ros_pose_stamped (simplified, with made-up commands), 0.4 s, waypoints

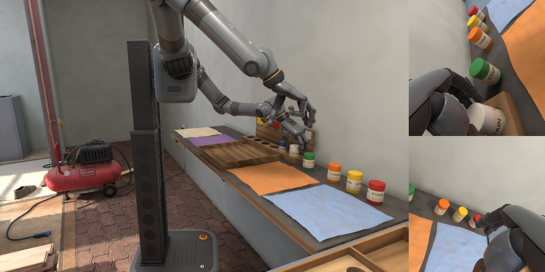R 442 -416 1056, 0 0 -100, 100 0 0, 96, tips 17 -13 122, 29 106 123, 6 107 125, -13 40 67. L 583 -75 870, 19 15 -97, -64 77 0, 54, tips 17 -11 124, 27 -82 125, 6 -82 125, -13 -40 64. Base. Camera 190 -1204 1218, -2 97 -25, 100 2 -1
right_pose: {position: {x: 0.4418, y: -0.4157, z: 1.0563}, orientation: {x: -0.707, y: -0.707, z: -0.001, w: 0.000}}
right_gripper: {position: 0.0960}
right_thumb: {thumb_x: 0.0168, thumb_y: -0.0130, thumb_z: 0.1218}
right_index: {index_x: 0.0291, index_y: 0.1060, index_z: 0.1235}
right_middle: {middle_x: 0.0056, middle_y: 0.1070, middle_z: 0.1246}
right_ring: {ring_x: -0.0131, ring_y: 0.0400, ring_z: 0.0670}
left_pose: {position: {x: 0.5830, y: -0.0750, z: 0.8702}, orientation: {x: -0.337, y: 0.933, z: 0.040, w: 0.118}}
left_gripper: {position: 0.0545}
left_thumb: {thumb_x: 0.0169, thumb_y: -0.0108, thumb_z: 0.1239}
left_index: {index_x: 0.0267, index_y: -0.0818, index_z: 0.1252}
left_middle: {middle_x: 0.0056, middle_y: -0.0817, middle_z: 0.1249}
left_ring: {ring_x: -0.0131, ring_y: -0.0398, ring_z: 0.0643}
base: {forward: 0.0000, left: 0.0000, turn_left: 0.000}

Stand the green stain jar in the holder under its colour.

right_pose: {position: {x: 0.4417, y: -0.4155, z: 1.0565}, orientation: {x: -0.707, y: -0.707, z: -0.001, w: 0.000}}
right_thumb: {thumb_x: 0.0168, thumb_y: -0.0127, thumb_z: 0.1219}
right_ring: {ring_x: -0.0130, ring_y: 0.0400, ring_z: 0.0671}
left_pose: {position: {x: 0.5827, y: -0.0748, z: 0.8711}, orientation: {x: -0.335, y: 0.933, z: 0.042, w: 0.125}}
left_gripper: {position: 0.0546}
left_thumb: {thumb_x: 0.0170, thumb_y: -0.0114, thumb_z: 0.1239}
left_index: {index_x: 0.0270, index_y: -0.0825, index_z: 0.1252}
left_middle: {middle_x: 0.0056, middle_y: -0.0819, middle_z: 0.1249}
left_ring: {ring_x: -0.0133, ring_y: -0.0403, ring_z: 0.0656}
base: {forward: -0.0002, left: 0.0000, turn_left: 0.000}
